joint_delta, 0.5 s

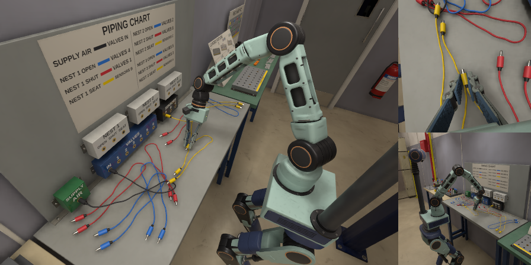R joints 35 35 22 107 15 49 -118, 482 -26 25, -1 42 -91, 100 2 0, 14. Torso joints 327. Base. Camera 204 568 696, 27 -69 -67, -90 -43 8

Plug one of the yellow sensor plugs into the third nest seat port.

R528426502481514582525486 B500500500
